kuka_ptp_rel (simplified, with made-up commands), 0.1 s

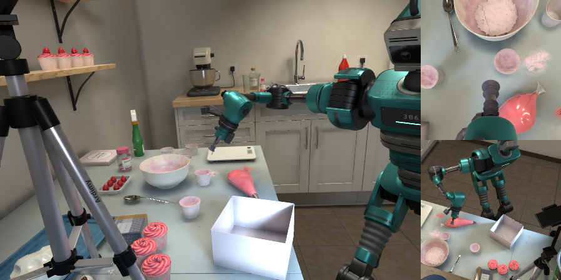R joints 141 107 -103 112 -121 81 53, 351 -519 149, 35 -43 -83, -75 -66 3, 40. Torso joints 359. Camera 958 201 477, -61 -73 -30, -75 66 -7

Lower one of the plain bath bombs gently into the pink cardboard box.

PTP_REL {A1 -1.24, A2 -0.49, A3 -1.43, A4 -4.84, A5 2.98, A6 -2.02, A7 -3.75}
